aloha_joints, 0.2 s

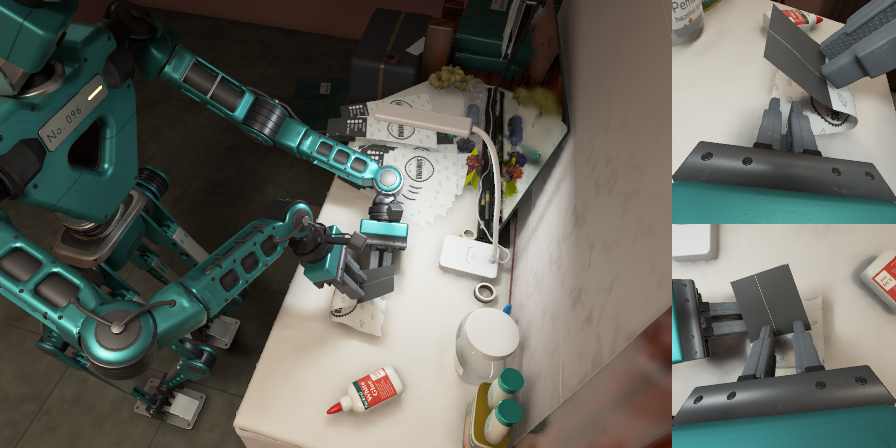R joints 73 17 -88 85 44 -71 -113, 569 -15 821, 54 7 -84, 13 -99 0, 25. L joints 50 8 -31 37 91 -69 93, 604 32 769, 14 -87 -48, -99 -16 0, 13. Torso joints 138. Camera 668 -468 1588, -18 59 -78, 96 29 0
[0.871, 0.144, -0.533, 0.649, 1.581, -1.199, 1.620, 0.14, 1.274, 0.297, -1.530, 1.488, 0.766, -1.242, -1.972, 0.27, 0.138]

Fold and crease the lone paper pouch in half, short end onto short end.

[0.876, 0.131, -0.543, 0.606, 1.564, -1.183, 1.605, 0.14, 1.253, 0.285, -1.539, 1.452, 0.752, -1.213, -1.977, 0.27, 0.137]
